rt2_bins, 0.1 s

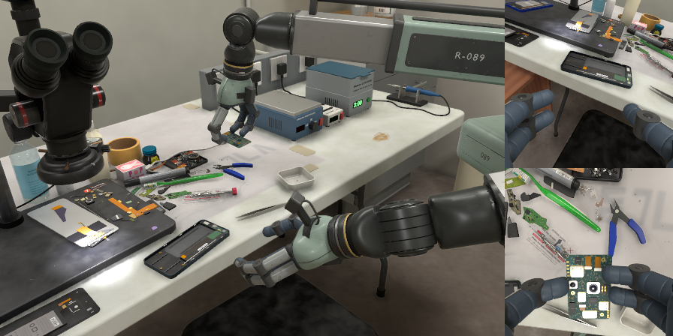R 586 -460 125, 12 -14 -98, -76 -65 -1, 32, tips 0 -26 131, 12 19 129, -12 25 131. L 600 -130 73, 64 -61 -47, -63 -77 13, 69, tips 0 44 144, 12 -43 145, -12 -43 145. Camera 711 415 509, -17 -87 -46, -98 21 -3

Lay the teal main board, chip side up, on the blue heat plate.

0 117 112 128 129 129 125 222 128 128 128 128 128 128 128 128 128 128 128 128 128 128 128 114 128 128 128 128 128 128 128 128 128
